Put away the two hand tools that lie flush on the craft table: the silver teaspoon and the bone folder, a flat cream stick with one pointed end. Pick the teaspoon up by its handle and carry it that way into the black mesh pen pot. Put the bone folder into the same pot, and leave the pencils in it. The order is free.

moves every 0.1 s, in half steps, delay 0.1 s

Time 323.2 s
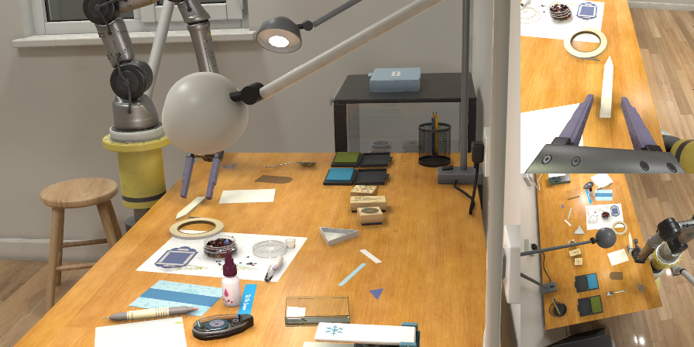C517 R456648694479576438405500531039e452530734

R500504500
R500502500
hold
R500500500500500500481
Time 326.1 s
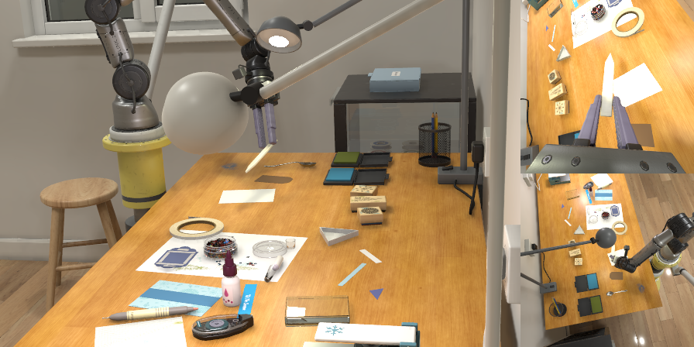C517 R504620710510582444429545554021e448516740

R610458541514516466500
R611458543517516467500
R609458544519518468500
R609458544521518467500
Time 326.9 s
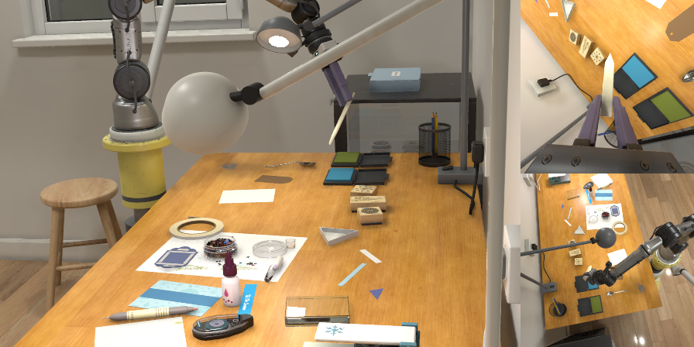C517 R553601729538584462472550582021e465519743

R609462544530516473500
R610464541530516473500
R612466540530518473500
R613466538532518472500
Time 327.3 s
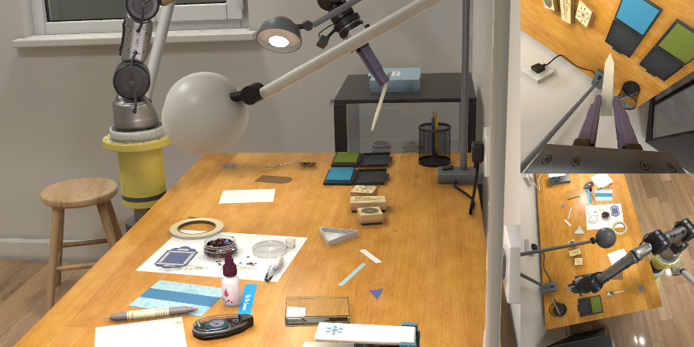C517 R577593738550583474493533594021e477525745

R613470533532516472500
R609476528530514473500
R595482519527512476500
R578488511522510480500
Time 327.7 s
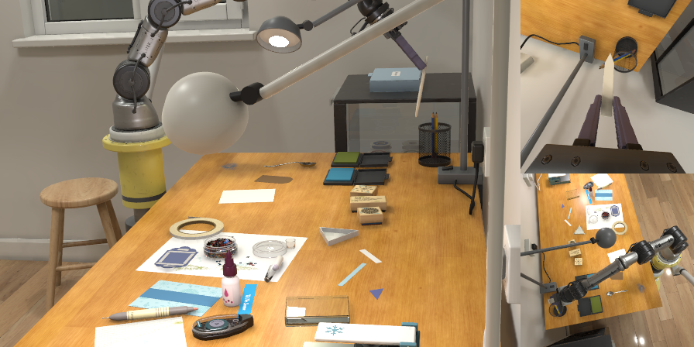C517 R604587745565575487511508599021e491536745

R555494507514506486500
R532496504507504491500
R516496502504502494500
R506500500
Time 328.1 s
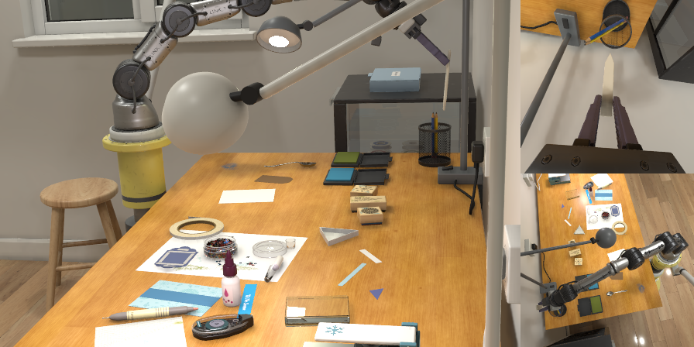C517 R612585746570571490514500599021e496542745

hold
R500500500
hold
hold
R498512501
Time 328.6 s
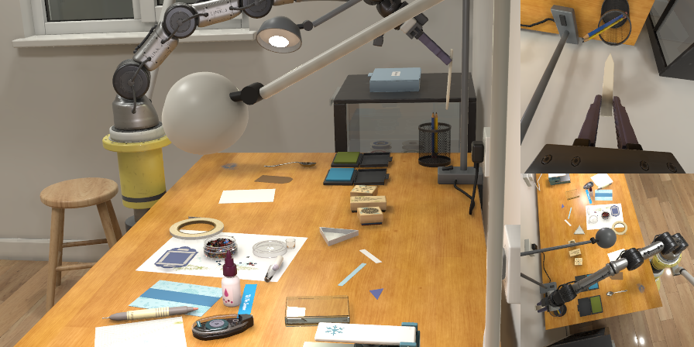C517 R612585746571570490514500599021e496542745

R498526501
R496544502
R496556502
R496562502
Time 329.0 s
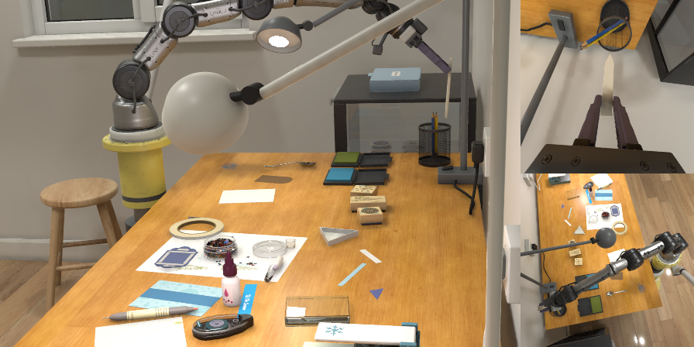C517 R612596747570570490514500599021e495544745

R496558500
R494554500
R494552500
R496550502
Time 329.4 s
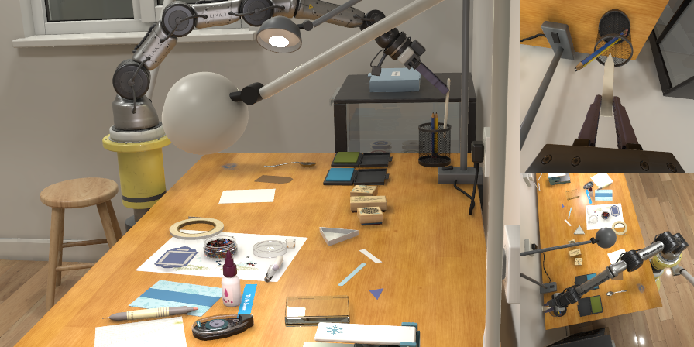C517 R611607747571570490514500599021e495548745

R496546502
R498540501
R500534500
R502526499500500504500
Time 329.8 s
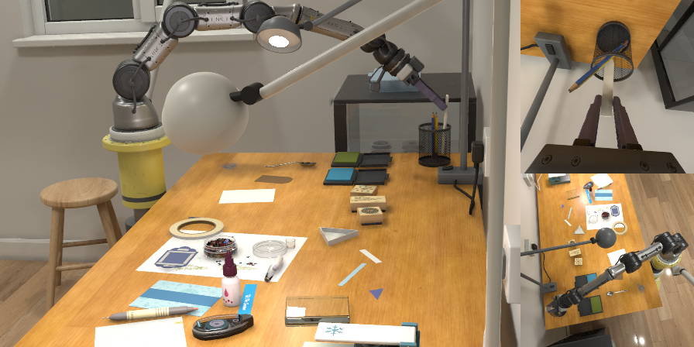C517 R610616747571570490514500599021e496552745

R504520498501500508500
R506512498500500506500
R504506500500500504500
R503502501
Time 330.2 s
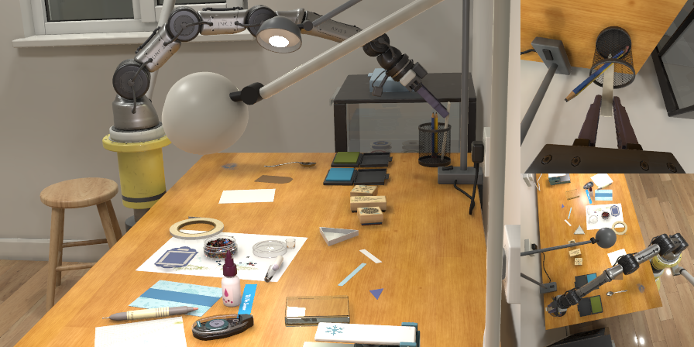C517 R611619747567574490514500599021e499555745

hold
hold
R500500500500500500517
hold
hold
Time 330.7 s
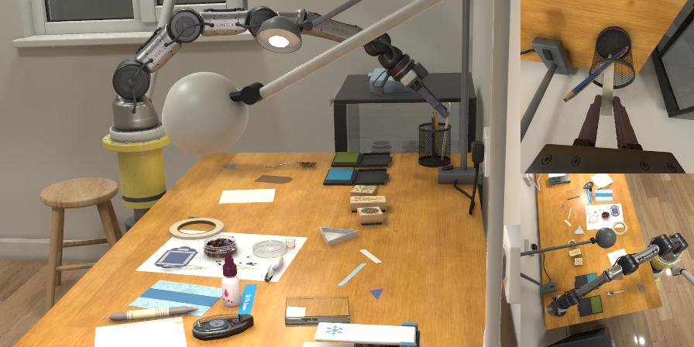C517 R611619747567574490514500599032e499555745

hold
R496496500
R489490500
R480480504e480480499
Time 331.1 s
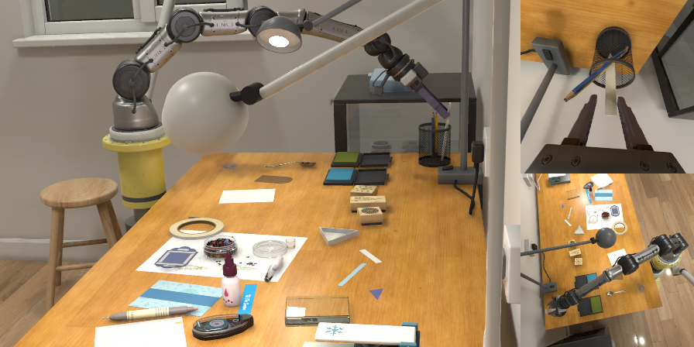C517 R611618747567574490514500599038e498553745

R467468505
R453462507503500501500
R438468508504496500500
R425486507507494501500
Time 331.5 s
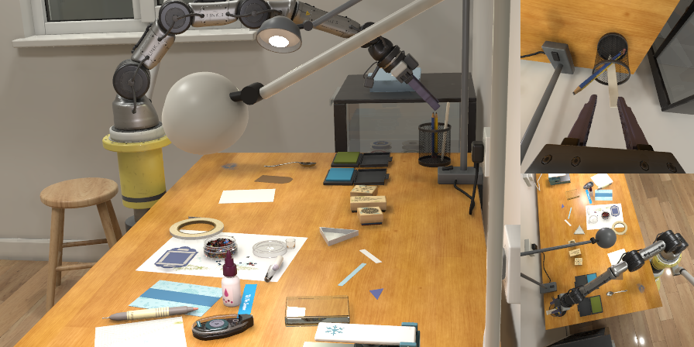C517 R602611748567574491514499599038e489543745

R416506507511492500500
R408522508513490499500
R398530510512490497500
R399532512510494498500
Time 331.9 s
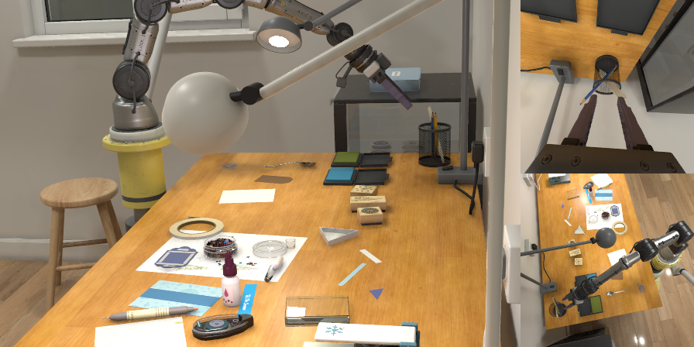C517 R580614750568573503506490599038e474532742

R409530510508498499500
R417526513506498500500e461470499
R419524514504500498500e472464505
R418524512
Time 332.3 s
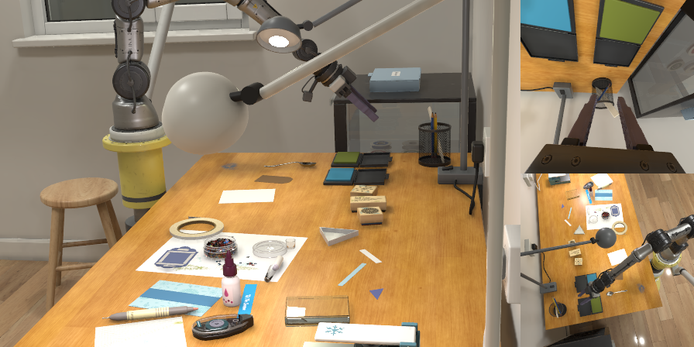C517 R561620753570571508505485599038e464525742

R414526512500504500500
R404530514498506501500
R394532516496508500500
R388534516492510501500
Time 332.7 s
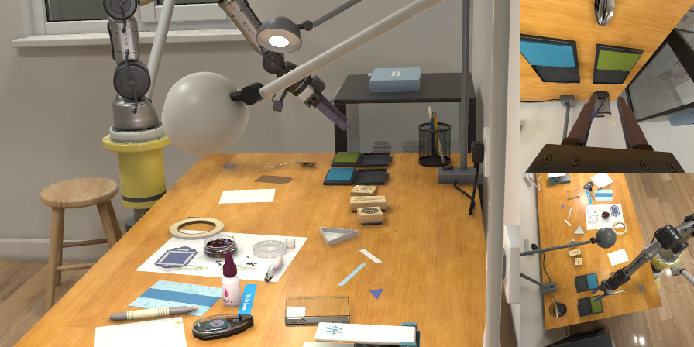C517 R543625755570571505508486599038e457521745

R387538514491510504500
R391542513489510505500
R398544510489510505500
R414542507492510506500
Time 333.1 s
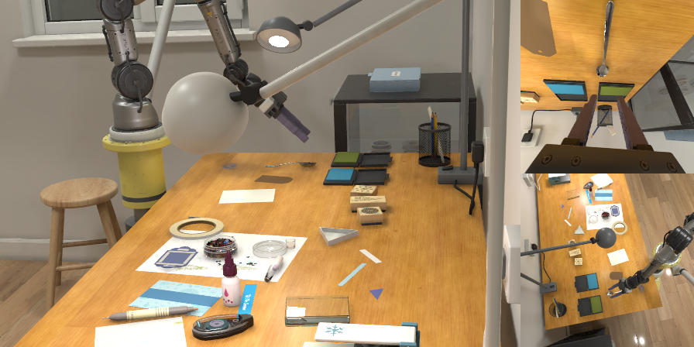C517 R518634758569572494516494599038e452520753

R433536506493508505500
R455526506494504502500
R473516503496502502500
R487508501
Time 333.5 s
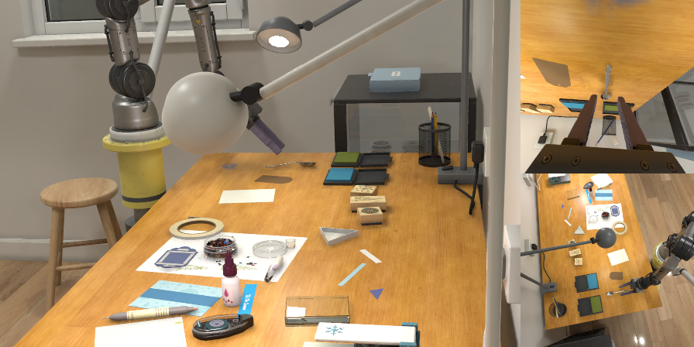C517 R505641759567573486521500598038e451523760

R496504502
hold
hold
R500502500
R500506500
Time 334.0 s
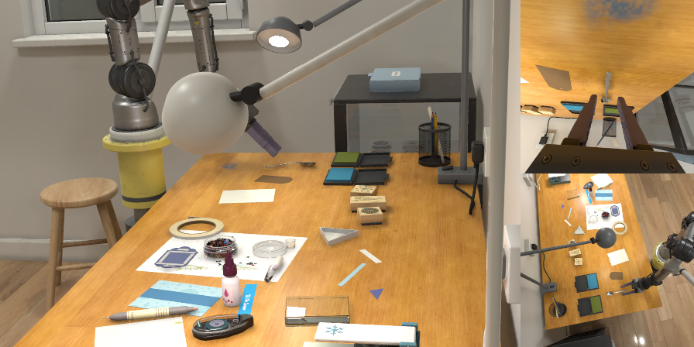C517 R504641760567573486521500598038e451524760

R500514500
R500524500
R498530501500498500500
R498528501
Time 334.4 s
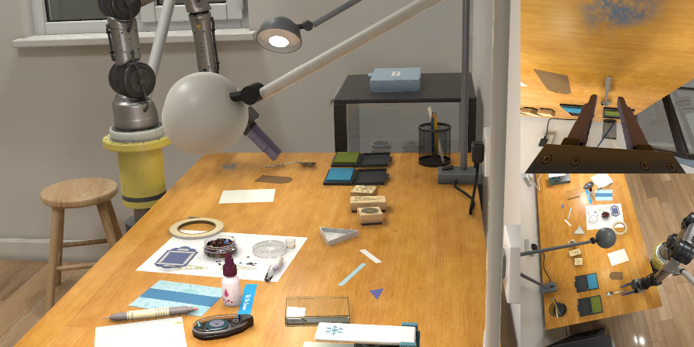C517 R504645760566573486521500598038e454528762

R500522500500498500486
R500514500
R500508500
hold
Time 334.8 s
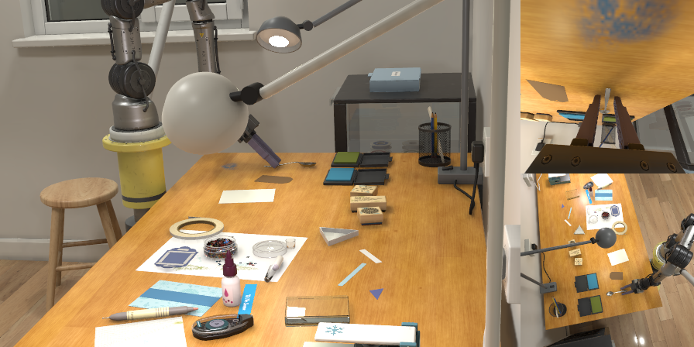C517 R504649760567573487520500598024e455531763

R500506500
R500506500501500502483
hold
hold
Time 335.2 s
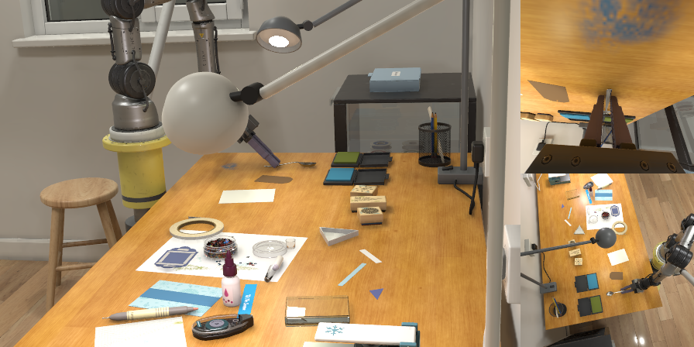C517 R504649759567573486520500598008e455531763

R501506502501498502497
R501504502
R502496504
R502486504500500500500
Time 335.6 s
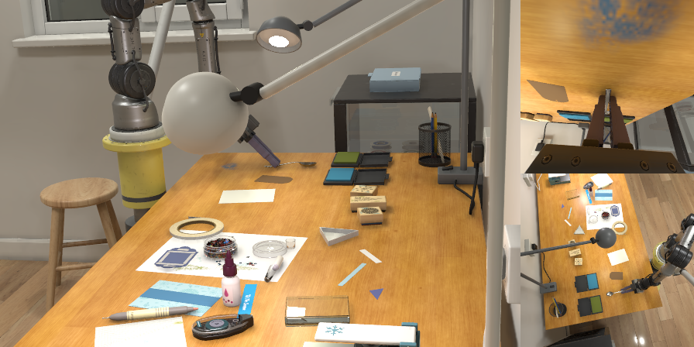C517 R504649760566574487519500598007e455530763

R507468501504506498500
R515458500508512499500
R525460498514518496500
R534468499517524495500
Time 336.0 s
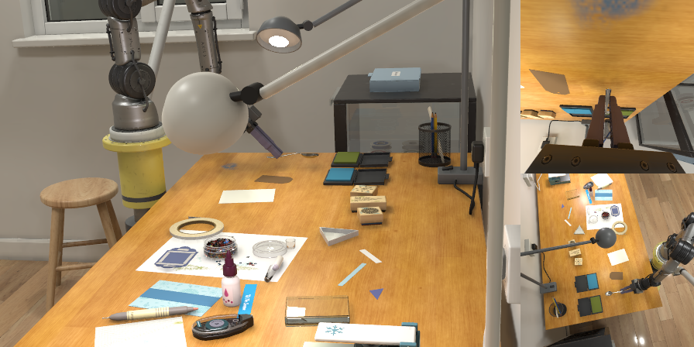C517 R507641760566574486527494596007e453524760

R537474500517526495500
R534476499517524495500
R525482498513518495500
R517490499507510497500
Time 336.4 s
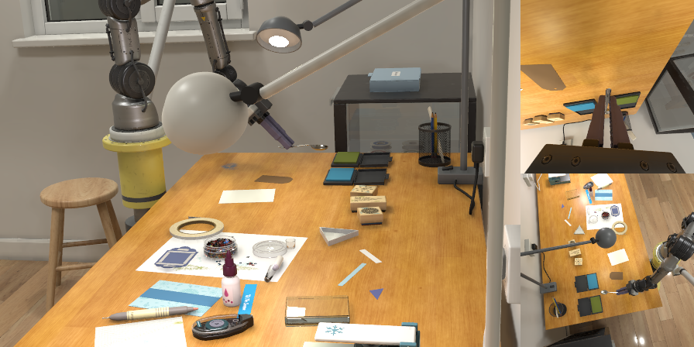C517 R514636759566573483543481588007e453521758

R509496501504504498500
hold
hold
R508494499504506498500
R519486499510514498500
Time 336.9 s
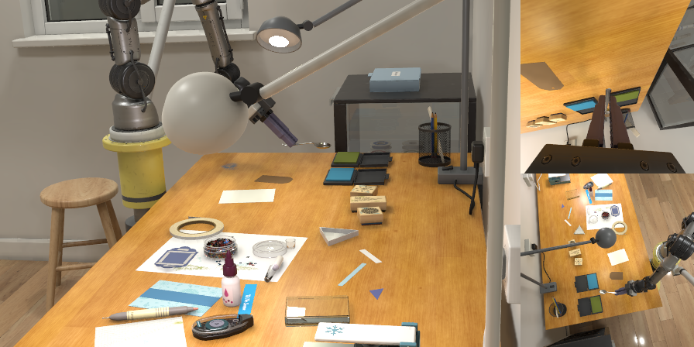C517 R515636759566573483545479587007e453521757

R532478500518522497500
R544470497526532494500
R559462497534540493500
R569458495538546493500
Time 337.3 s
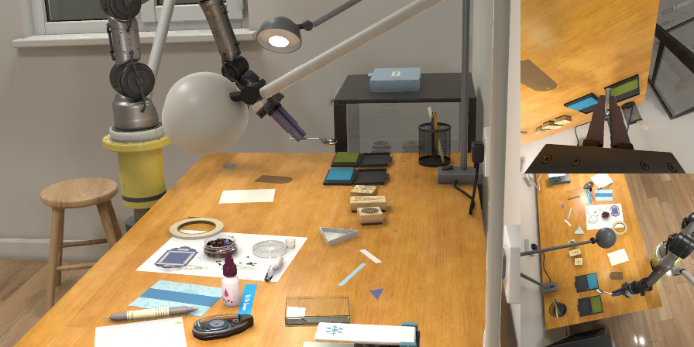C517 R524630759565574482560464571007e455518755

R574456495542548491500
R573458494543548489500
R573458494543546489500
R571460494544546491500
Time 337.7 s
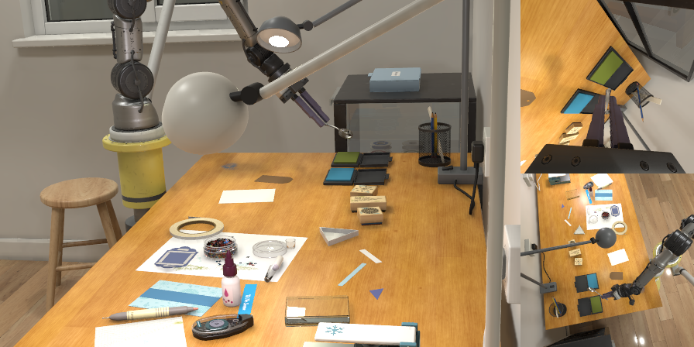C517 R542620758564575483577441525007e460515752

R570460492546546490500
R570462492545546488500
R570464492545544488500
R572464492545544488500
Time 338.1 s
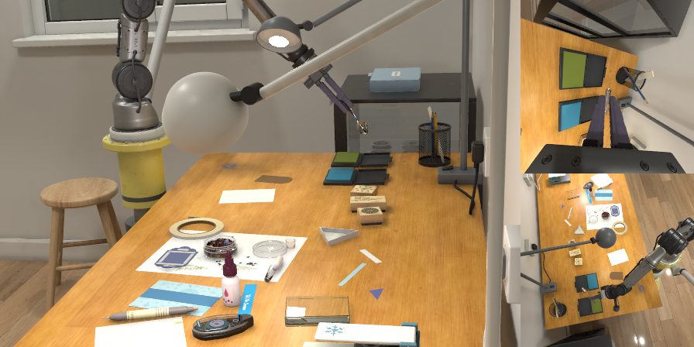C517 R556612756564576486573435482007e466514750

R572464490546544490500
R570464491547544489500
R570464491547544487500
R570464491547544487500
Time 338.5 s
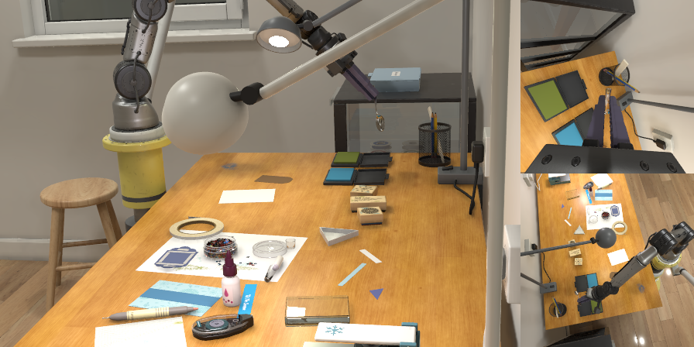C517 R573604754567574491551446433007e473515748

R568466491547544487500
R567466490547544489500
R567466490547542489500
R564468488546540490500
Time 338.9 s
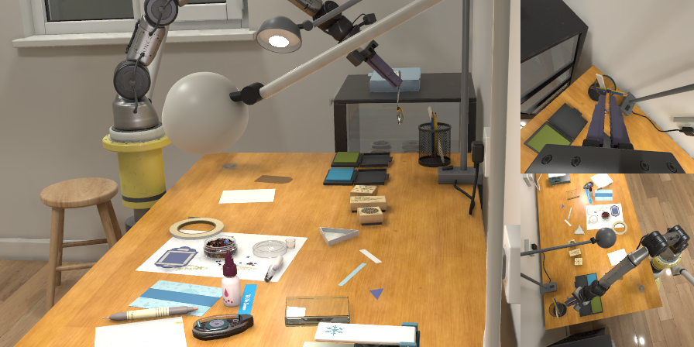C517 R586597752570571494524469408007e480518746

R556472490542534491500
R544476492534526493500
R530484494522518495500
R520490496514512496500
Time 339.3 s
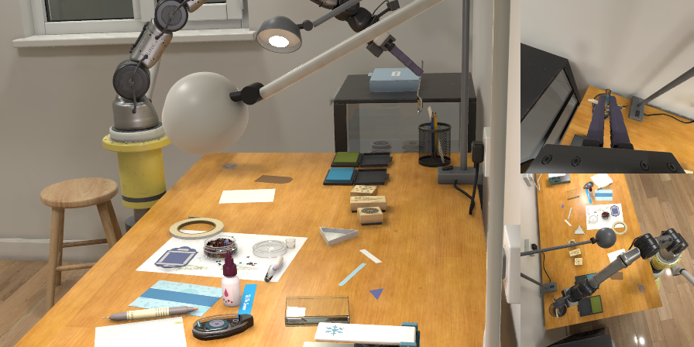C517 R598591750573568497499496400007e485521744

R510496498507506497500
hold
R500500500500500500500
hold
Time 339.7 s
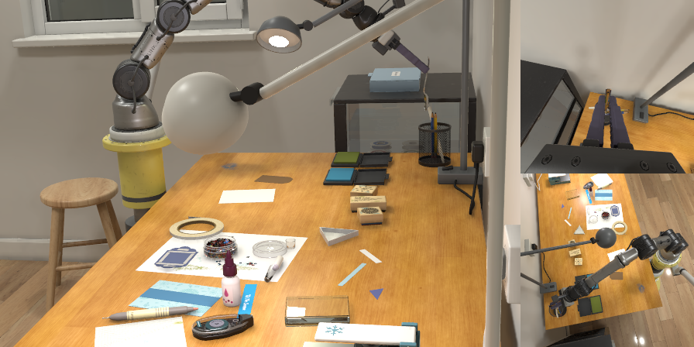C517 R599591749574568497495501400007e486522744

hold
R500510500
R500524500
R500544500
R500558500
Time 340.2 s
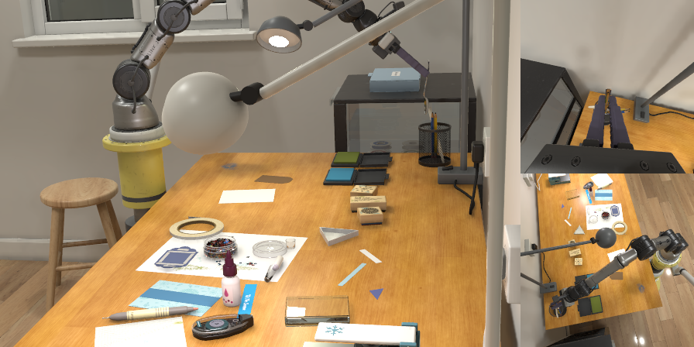C517 R599598749574568497495501400007e487524744

R500562500
R500558500501500497500
R498554501
R498552501
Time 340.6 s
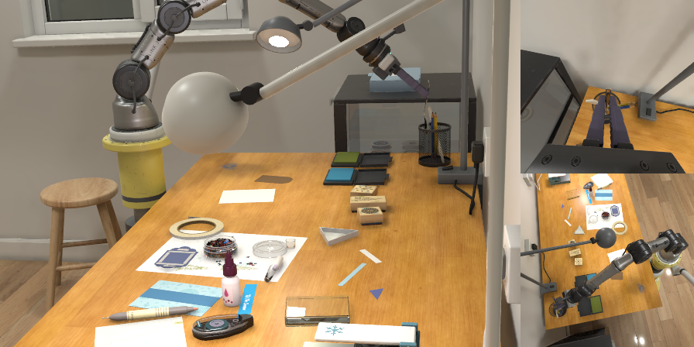C517 R599609749574567498495502400007e490531744

R500548500
R500544500
R500540500499500498500
R500536500
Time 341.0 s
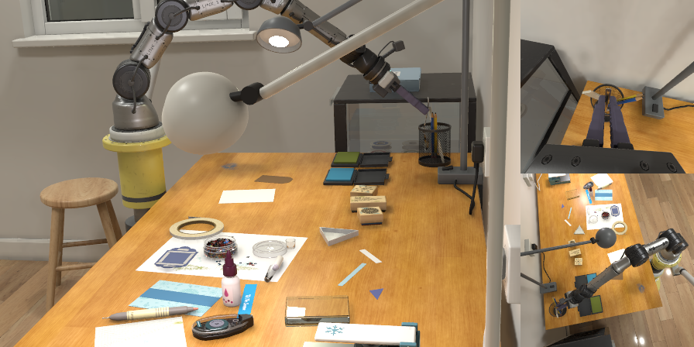C517 R599620749575566498495501400007e491539744

R501526502500500496500
R500518500500500494500
R500512500500500494500
R500506500500500494500
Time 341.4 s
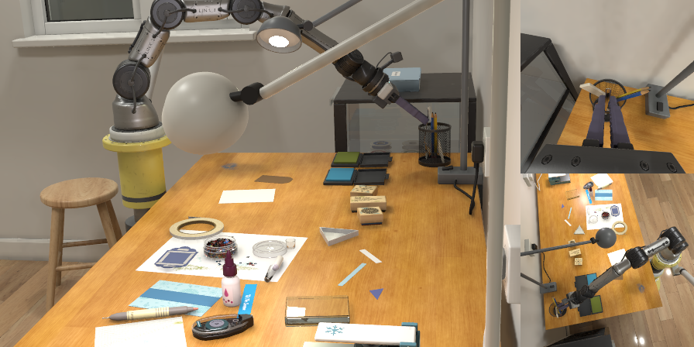C517 R599624750577563497495502400007e489547744

hold
hold
hold
hold
R499500498500500500518
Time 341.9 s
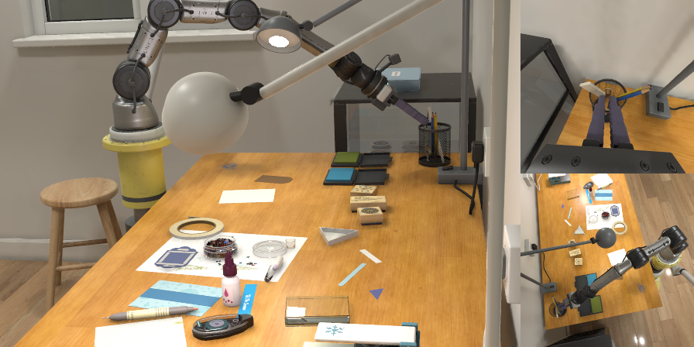C517 R599624750578562497496501400007e487549744

hold
R500500500
hold
R498500501
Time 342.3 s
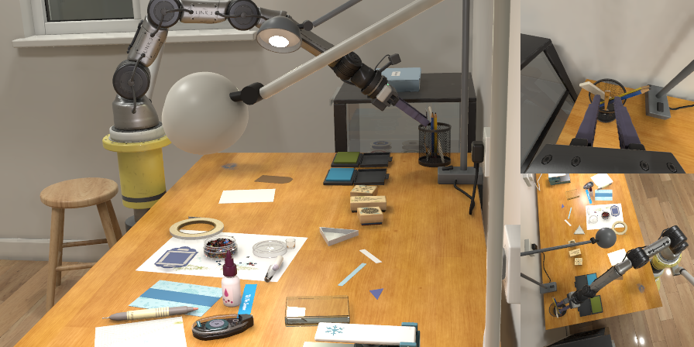C517 R599624749578562497496501400025e487549744

R494494500
R486484502
R472474501
R459462500
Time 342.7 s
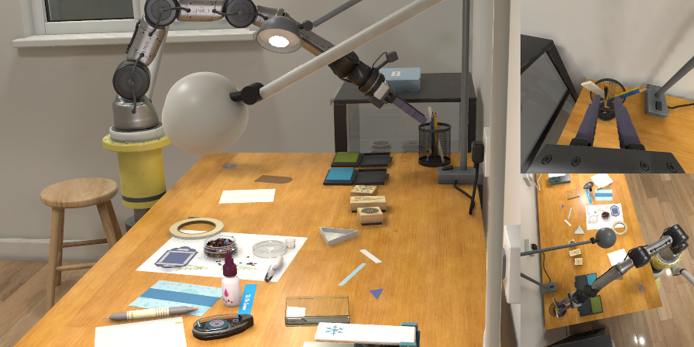C517 R595619750578562497496502400025e484545744

R446454501
R435454499
R429460497
R427468496501500502540
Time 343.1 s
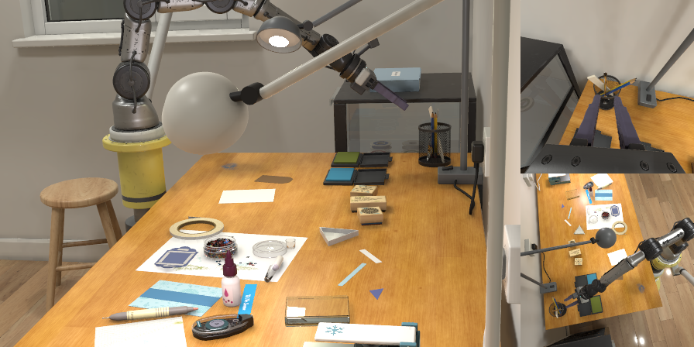C517 R582611749578562497496502400025e470536743

R432474493500500500540
R442478496500500500540
R458486498499500503540
R475490497499500503540
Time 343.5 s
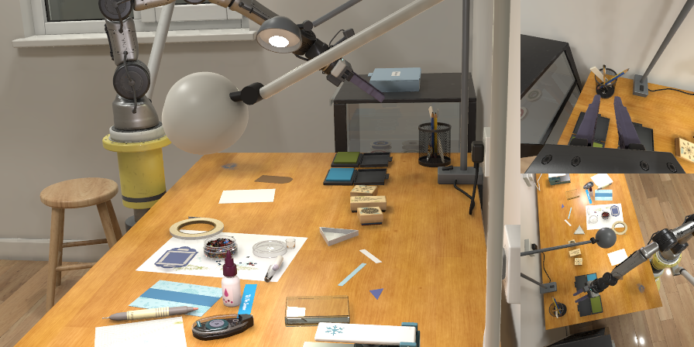C517 R569606748578563497496501400036e458530742

R488496498500502500540
R497500499500502500536
R500502500500500500500
hold
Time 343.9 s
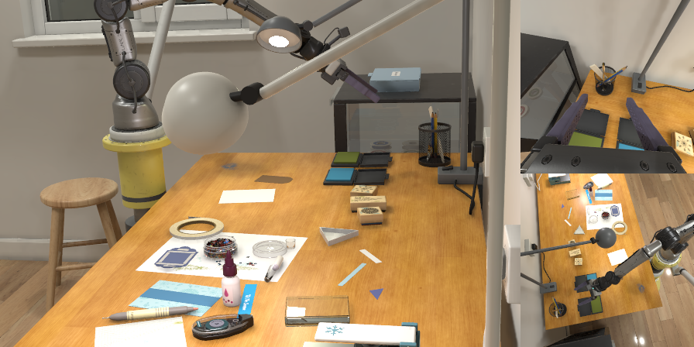C517 R568605748578562497495501400080e456530742

hold
hold
hold
hold
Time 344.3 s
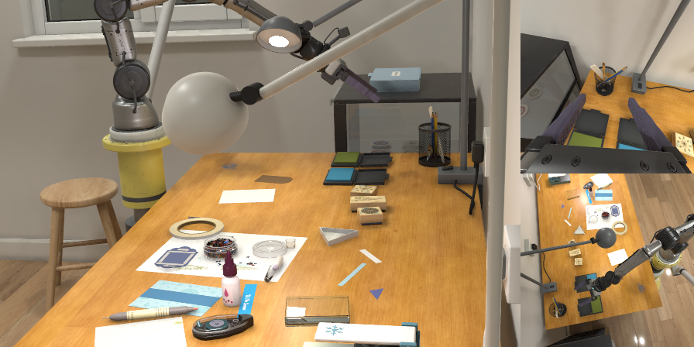C517 R568605748578562497495501400080e456530742

hold
hold
hold
hold
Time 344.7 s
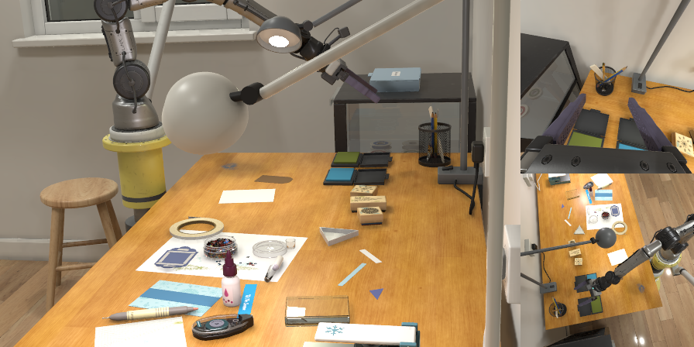C517 R568605748578562497495501400080e456530742

done
